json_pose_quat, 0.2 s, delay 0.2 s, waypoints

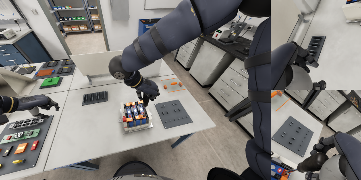R 413 -73 305, -1 0 -100, 14 -99 0, 34, tips 15 21 124, 24 70 125, 6 70 125, -10 43 56, -22 41 51. L 390 401 243, 0 0 -100, -82 57 0, 19, tips 15 -23 125, 16 -70 125, 6 -43 74, -10 -40 66, -21 -39 59. Base. Camera 130 -3 675, 67 -4 -74, -5 -100 0
{"right": {"position": [0.413, -0.073, 0.305], "rotation": [0.000, 0.997, 0.071, -0.003], "gripper": 0.034, "thumb": [0.015, 0.021, 0.124], "index": [0.024, 0.070, 0.125], "middle": [0.006, 0.070, 0.125], "ring": [-0.010, 0.043, 0.056], "little": [-0.022, 0.041, 0.051]}, "left": {"position": [0.390, 0.401, 0.243], "rotation": [0.001, -0.461, 0.887, -0.001], "gripper": 0.019, "thumb": [0.015, -0.023, 0.125], "index": [0.016, -0.070, 0.125], "middle": [0.006, -0.043, 0.074], "ring": [-0.010, -0.040, 0.066], "little": [-0.021, -0.039, 0.059]}, "base": [0.000, 0.000, 0.000]}

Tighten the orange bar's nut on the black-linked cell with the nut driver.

{"right": {"position": [0.412, -0.073, 0.305], "rotation": [-0.001, 0.953, 0.304, -0.001], "gripper": 0.043, "thumb": [0.015, 0.017, 0.124], "index": [0.024, 0.075, 0.125], "middle": [0.006, 0.076, 0.125], "ring": [-0.010, 0.041, 0.062], "little": [-0.022, 0.040, 0.055]}, "left": {"position": [0.390, 0.400, 0.243], "thumb": [0.016, -0.023, 0.125], "index": [0.015, -0.070, 0.125], "middle": [0.006, -0.044, 0.074]}}
